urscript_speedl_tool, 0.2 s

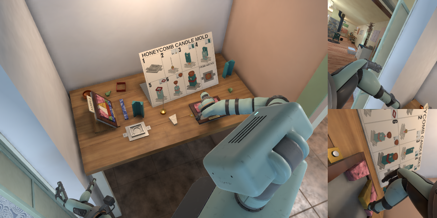R 240 1026 851, 47 81 35, -35 -20 92, 41, tips 13 2 105, 13 76 105, 5 37 62. L -265 749 293, -21 28 94, 98 12 19, 81, tips 13 10 103, 18 -89 104, 3 -89 105. Base. Camera 1077, 0 79 61, 100 0 0

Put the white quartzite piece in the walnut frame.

speedl(in_tool([-0.007, 0.001, -0.007, 0.00, 0.00, 0.00]), a=5) # right
rq_move(123) # right
set_thumb([0.000, 0.000, 0.000]) # right
set_index([0.000, 0.000, 0.000]) # right
set_middle([0.000, 0.000, 0.000]) # right
speedl(in_tool([0.000, 0.000, 0.000, 0.00, 0.00, 0.00]), a=5) # left
rq_move(0) # left
set_thumb([0.000, 0.000, 0.000]) # left
set_index([0.000, 0.000, 0.000]) # left
set_middle([0.000, 0.000, 0.000]) # left
set_base([0.000, 0.000, 0.00])
